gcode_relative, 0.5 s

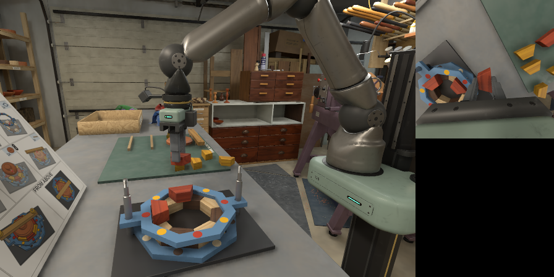R 588 -9 105, 0 0 -100, -45 -89 0, 29. Base. Camera 646 517 293, -24 -93 -27, -97 24 1

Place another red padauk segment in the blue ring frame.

G91 G1 X-40.7 Y115.6 Z-8.4 A-0.2 B-0.2 C-46.8 S18.0
